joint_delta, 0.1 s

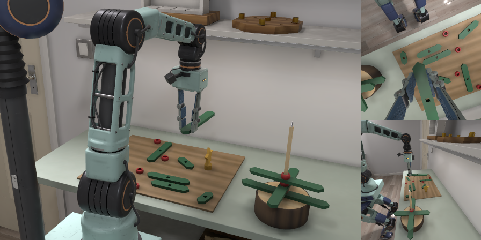R joints -7 7 -12 99 2 74 2, 454 -27 243, 1 1 -100, 12 99 1, 29. Torso joints 317. Base. Camera -661 -467 746, 85 36 -38, 39 -92 2

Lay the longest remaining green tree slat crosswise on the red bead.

R541488474481496534435491
